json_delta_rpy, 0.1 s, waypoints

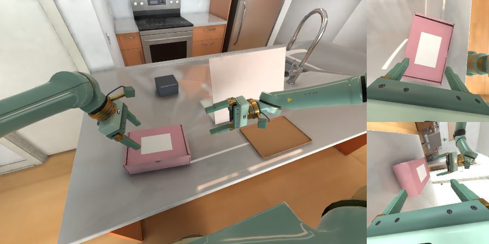R 414 -225 160, 13 96 -26, 4 26 96, 110. L 454 31 146, -4 -42 -91, -99 12 -1, 91. Base. Camera 126 -25 519, 65 -22 -73, -32 -95 0

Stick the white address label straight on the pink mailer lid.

{"right": {"position": {"x": -0.1, "y": -1.0, "z": -0.8}, "rotation": {"roll": -1.0, "pitch": 0.2, "yaw": 0.1}}, "left": {"position": {"x": -3.1, "y": 53.8, "z": 20.0}, "rotation": {"roll": 0.1, "pitch": 0.1, "yaw": -0.3}, "grip": 1.00}, "base": {"forward": 0.0, "left": -0.1, "turn_left": 0.0}}
